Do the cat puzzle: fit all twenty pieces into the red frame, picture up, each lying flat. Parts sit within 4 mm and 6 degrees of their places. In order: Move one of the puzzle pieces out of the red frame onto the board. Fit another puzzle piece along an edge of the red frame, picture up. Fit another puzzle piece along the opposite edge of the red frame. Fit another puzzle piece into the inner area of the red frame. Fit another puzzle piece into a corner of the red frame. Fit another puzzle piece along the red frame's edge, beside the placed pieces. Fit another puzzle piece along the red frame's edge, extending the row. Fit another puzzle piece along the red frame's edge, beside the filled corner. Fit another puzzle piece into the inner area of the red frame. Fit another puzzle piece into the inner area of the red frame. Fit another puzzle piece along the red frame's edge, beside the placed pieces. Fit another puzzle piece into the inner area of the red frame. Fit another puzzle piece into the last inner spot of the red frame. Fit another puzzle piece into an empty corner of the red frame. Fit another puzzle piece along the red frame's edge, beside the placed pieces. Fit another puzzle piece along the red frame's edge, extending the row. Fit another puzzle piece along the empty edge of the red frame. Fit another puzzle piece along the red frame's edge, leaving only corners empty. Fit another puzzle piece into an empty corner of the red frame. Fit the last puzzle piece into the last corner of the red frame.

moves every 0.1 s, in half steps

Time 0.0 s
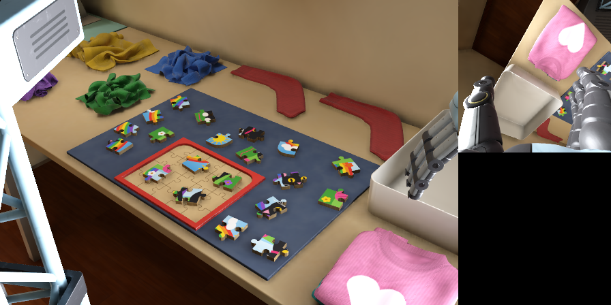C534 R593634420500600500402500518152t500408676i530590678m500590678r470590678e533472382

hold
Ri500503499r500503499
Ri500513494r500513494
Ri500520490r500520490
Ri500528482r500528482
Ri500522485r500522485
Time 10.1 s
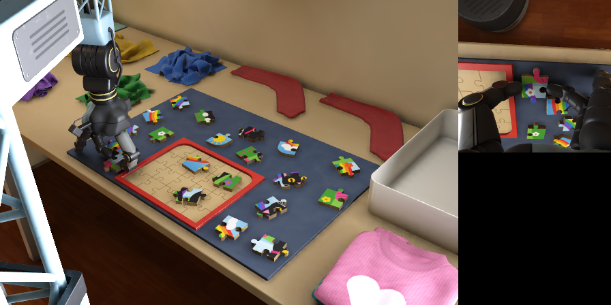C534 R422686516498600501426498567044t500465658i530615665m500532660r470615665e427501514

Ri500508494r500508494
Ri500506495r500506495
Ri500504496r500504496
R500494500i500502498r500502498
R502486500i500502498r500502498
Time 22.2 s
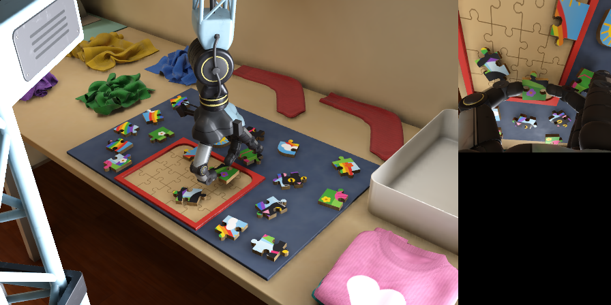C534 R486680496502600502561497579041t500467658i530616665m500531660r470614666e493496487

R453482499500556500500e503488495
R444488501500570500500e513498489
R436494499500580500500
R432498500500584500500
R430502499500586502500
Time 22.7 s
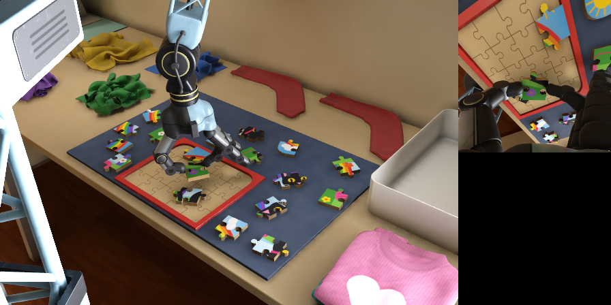C534 R470677496503600500597497524041t500467658i530616665m500531660r470614666e498496483

R430502501501586502500e550546463
R430500501502586500500e556556456
R430502499500584500500e549564460
R436508501500578500500
R444514501502568500500
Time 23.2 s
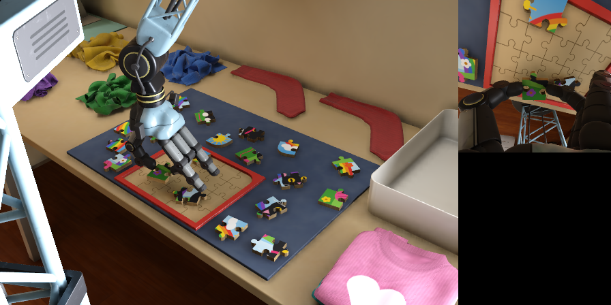C534 R453678496503600498587497451041t500467658i530616665m500531660r470614666e509510474

R457518500502554500500
R471518501502538500500
R485514501502520500500
R492508500
hold
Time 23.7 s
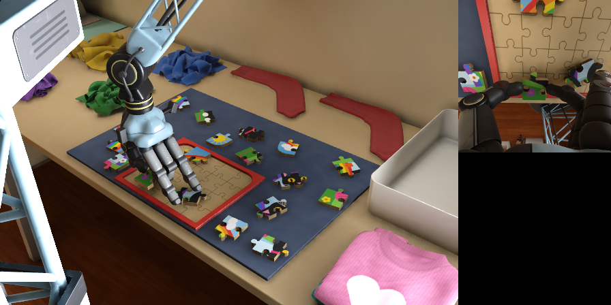C534 R447682496502600499573498432041t500467658i530616665m500531660r470614666e512520471

hold
R500500500500500500500
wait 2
R501504502498498501500
R503508505496496501500
R503508503
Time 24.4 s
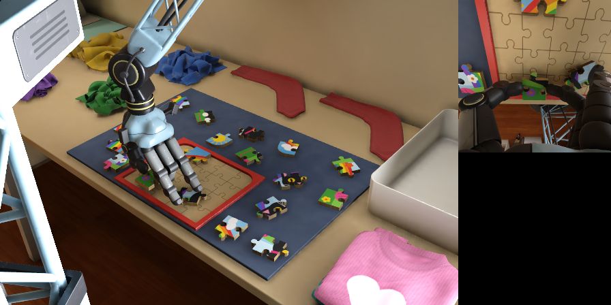C534 R448683497502600497574497433041t500467658i530616665m500531660r470614666e511520473

R500508500
R500510498
R500512500t500501500i500503498r500504497
R500512502i500501499m500499500r500502499
R498510500t500499500i500501500m500501500r500501500
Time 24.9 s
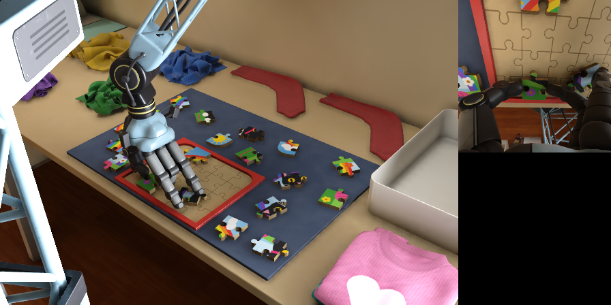C534 R448686497502600497574497433041t500467658i530617664m500531660r470616665e510522473

Ri500498501r500499501e506510493
Rt500498500i500495504m500502500
Rt500498500i500498501m500502500
Rt500497500m500502500
Rt500498500
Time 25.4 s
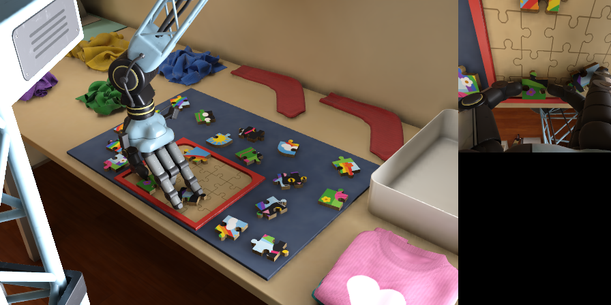C534 R448686496502600496574496433045t500465658i530615665m500534660r470614666e511524473

hold
hold
Ri500501499
hold
Ri500502499
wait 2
Ri500501499
R500498500
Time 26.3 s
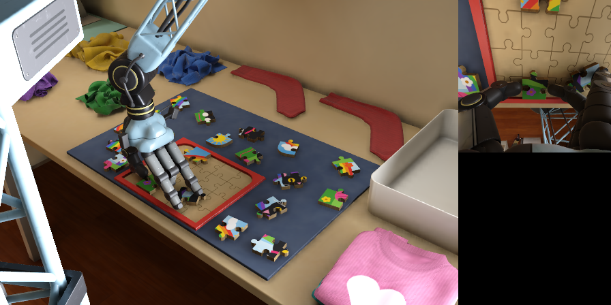C534 R448686496502600497574496433046t500464658i530616665m500534660r470614666e511524473

R500492500
R502482500501498502500
R504472499501494502500
R507468496500484502500i500506495r500504497
R510472492500470500500i500506495r500507494
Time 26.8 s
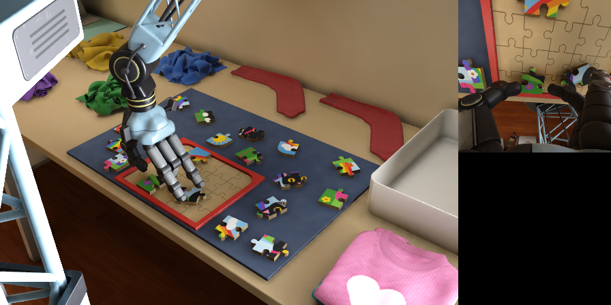C534 R449680496501600497579497439046t500464658i530614666m500534660r470616665e511518473

R517478490500454500500i500505496r500508494
R525486483500436500500i500505496
R529492480500424500500i500505496r500505496e476452521
R531496481500418500500i500505496r500504496e472456524
R534498479500416502500i500505496e464458528
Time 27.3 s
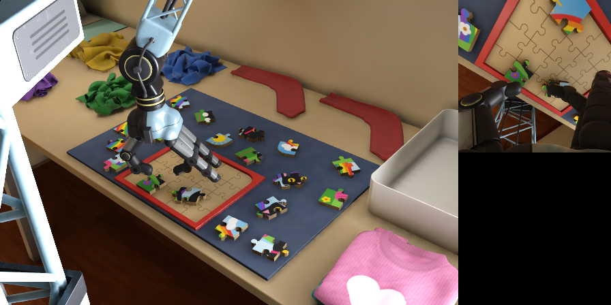C534 R456677492502600500600497498046t500464658i530618663m500534660r470623658e505506478

R532500479500416502500i500505496r500502498e462462530
R534500479500416500500i500505496e462468528
R534500479500414500500i500505496e465470526
R534498479500414500500e468474523
R532500479498416500500e472478520
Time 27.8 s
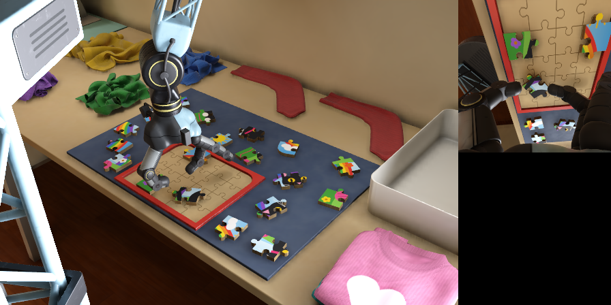C534 R464677486501600502572498569046t500464658i530623658m500534660r470625657e497497484

R532502479498420500500e478488515
R529508482500428500500i500502498e483498512
R524512485500440500500e489504510
R517514488498456500500
R512512493498472500500
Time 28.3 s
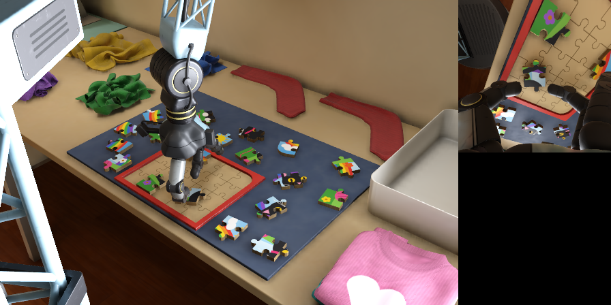C534 R471680482500600501525499597046t500464658i530623659m500534660r470625657e493497487

R505508497500488500500i500503497
hold
R500500500500500500500
R500500500
hold
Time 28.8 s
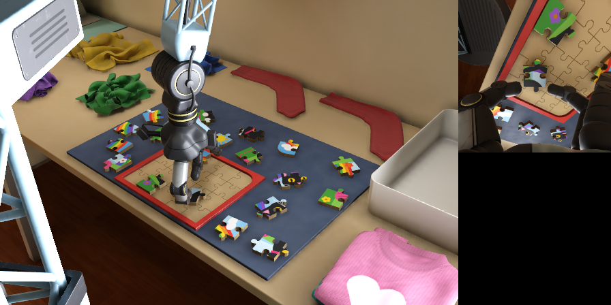C534 R471681482500600501522499598046t500464658i530622659m500534660r470625657e493498488

hold
R498508501500498500500
R497518503
R497524503500498500500
R500524502i500502498m500498500
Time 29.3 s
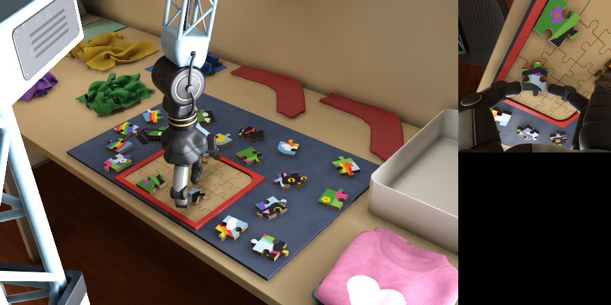C534 R471684482500600501520499598046t500464658i530622659m500534660r470625657e493501488

R500516500t500503500m500495500
R498510500m500495500
Rt500503500m500495500
Rt500504500m500496500
R500500500t500502499m500498499r500499501
Ri500501499r500495504
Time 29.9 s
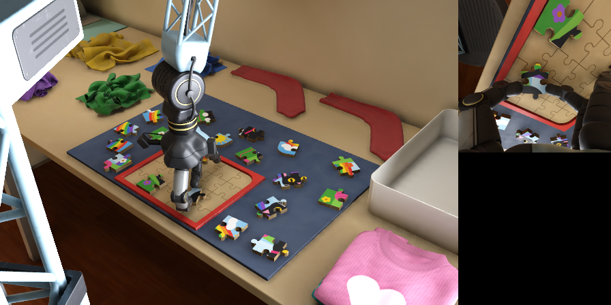C534 R471686482500600502520498598040t500466659i530621660m500530661r470625657e493503489

R500500500t500502499i500499500r500494505
R500494500i500499501r500493505
R500486500r500495504
R497476503500502500500
R494468509500508500500
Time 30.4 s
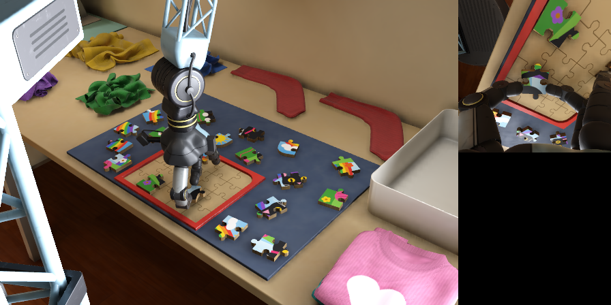C534 R470684483500600502521498598041t500466658i530619662m500530660r470617663e492501489

R484468523500516500500i500499500r500498502
R475474535500526500500
R463482549500536500500
R457490557500544500500i500497502
R457500559500544500500
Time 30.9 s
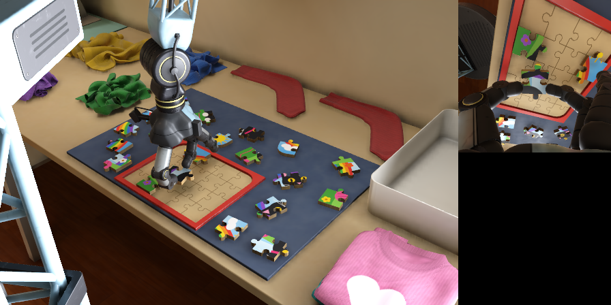C534 R463678492501600501546498589041t500466658i530618662m500530660r470615665e484495493

R460510556500540500500e456510528
R467518543500532500500e470516522
R478518530500524500500
R488512516
R494506507502504500500
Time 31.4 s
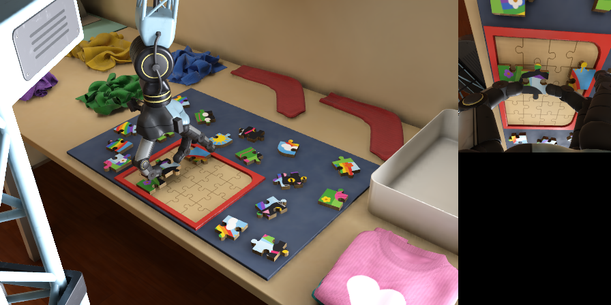C534 R456681502501600501567499574041t500466658i530615664m500530660r470615665e475498499

R500502502
hold
R502500500500500500500
R500500500
hold
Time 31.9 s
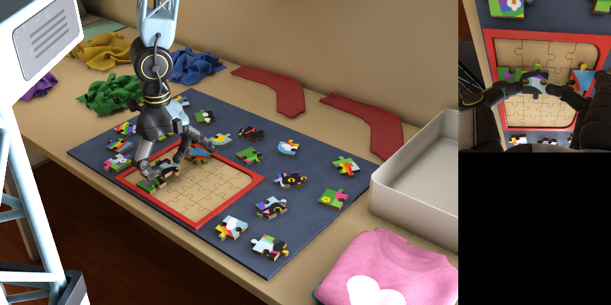C534 R456682503501600501567498574041t500466658i530615664m500530660r470615665e476498499

hold
R500504500
R500508500
R502510500498500500500
R502510500
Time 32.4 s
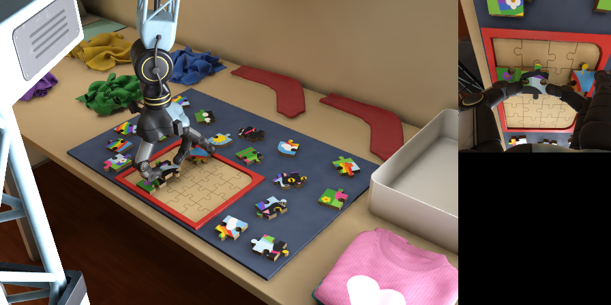C534 R456683503501600501568499574041t500466658i530615664m500530660r470615665e476500499

R498510500
R499508498
R500506500t500501500m500499500
R500504500t500499500m500501500
hold
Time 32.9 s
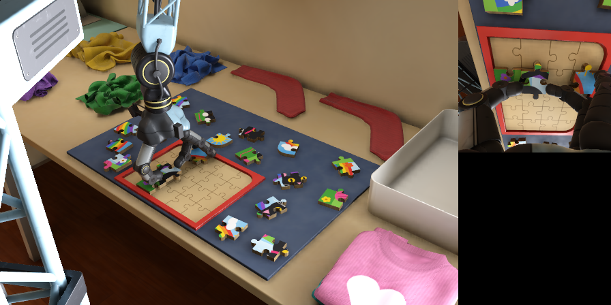C534 R456685503501600500568499574041t500466658i530615664m500530660r470615665e475502500

Rt500498500m500502500
R500500500t500498500m500502500
Rt500497500m500503500
hold
hold
R500494500
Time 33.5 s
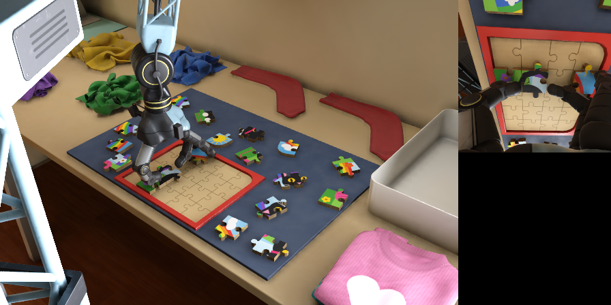C534 R456685503501600501568499574047t500463658i530615664m500534660r470615665e476502500

R500486502
R499476504500504500500i500501499r500502499
R498472510500512500500i500505496r500506496
R494474523500526500500t500501500i500507494r500507494
R490478541500540500500i500507495r500506495
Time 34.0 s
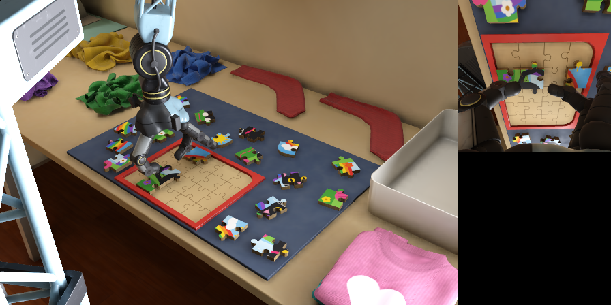C534 R455679505501600501574499567048t500463658i530619661m500534660r470619662e473496500

R487486552500554500500i500505496
R485492560500564500500i500503498
R488496557500558498500r500503497
R490496543500544498500i500503497r500502498
R492498531500532498500i500502498
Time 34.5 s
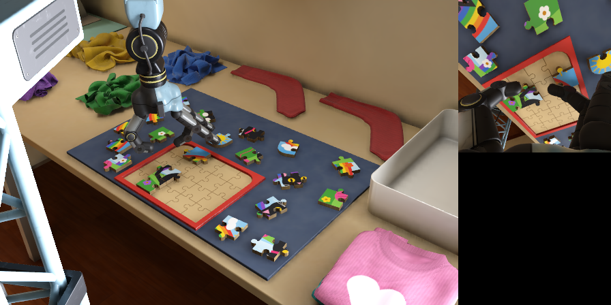C534 R452677518502600500597499525047t500464658i530624658m500534660r470622659e452493508

R495500528500528500500r500504497
R493500529500526500500i500502498e385512523
R490498531500528498500r500502498e414514514
R497498528500528498500
R496500534500536498500
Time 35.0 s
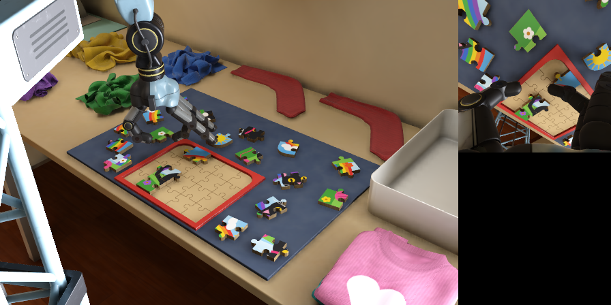C534 R451677525501600500600499499047t500464658i530623659m500534660r470625657e426495513

R489500545500546498500
R484500550500552498500
R487500552500554498500
R489504553500556500500
R488508557500556500500
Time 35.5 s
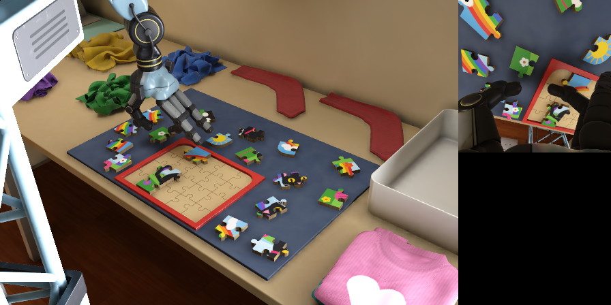C534 R448677538502600498589498455047t500464658i530623659m500534660r470625657e403504514

R490512549500550498500
R492514539502542499500
R494512525502528499500
hold
R499502504
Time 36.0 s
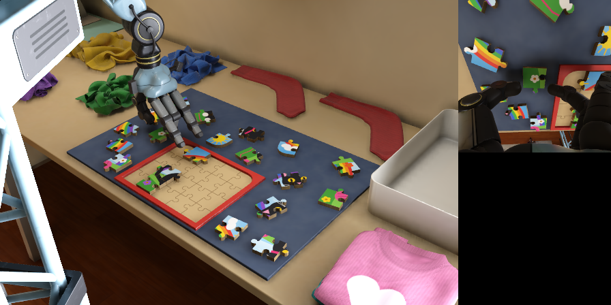C534 R445680547502600498571497429047t500464658i530623659m500534660r470625657e395513513

R500500500500500500500
hold
hold
R500510500
R500520498502500500500e504514501
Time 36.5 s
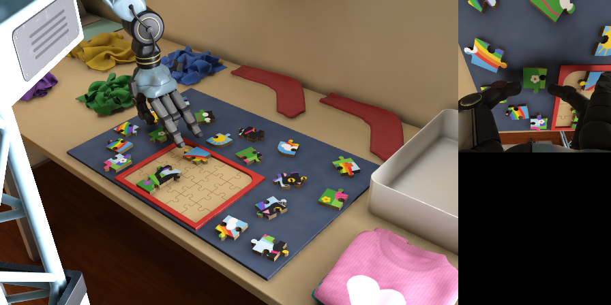C534 R445681547502600498571497429047t500464658i530623659m500534660r470625657e395513513

R500524498
R500522500i500502498m500498500
R500516500t500504500m500495500
R500510500m500495500
R500504500m500495500
